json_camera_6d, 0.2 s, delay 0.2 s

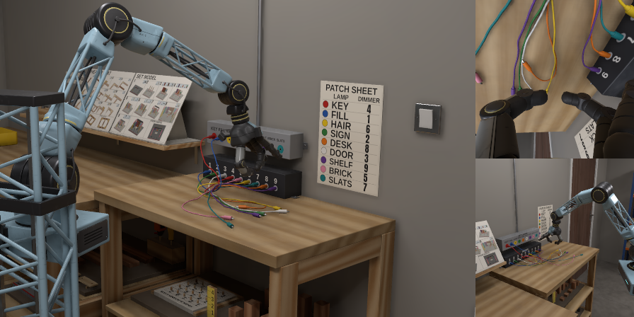R 57 46 2191, 26 94 21, 53 -32 78, 23, tips 0 -24 158, 30 125 157, 0 22 160, -30 125 157. Base. Camera 573, 1 -98 -19
{"arm": {"position": [0.057, 0.046, 2.191], "rotation": [-0.806, 0.088, 0.586, 0.534, -0.319, 0.783], "gripper": 0.023, "thumb": [0.000, -0.024, 0.158], "index": [0.030, 0.125, 0.157], "middle": [0.000, 0.022, 0.160], "ring": [-0.030, 0.125, 0.157]}, "base": [0.000, 0.000, 0.000]}

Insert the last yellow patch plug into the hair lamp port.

{"arm": {"position": [0.120, 0.095, 2.143], "rotation": [-0.613, 0.082, 0.786, 0.764, -0.192, 0.616], "gripper": 0.023, "thumb": [0.000, -0.025, 0.158], "index": [0.030, 0.124, 0.157], "middle": [0.000, 0.022, 0.160], "ring": [-0.030, 0.125, 0.156]}, "base": [0.000, 0.000, 0.000]}
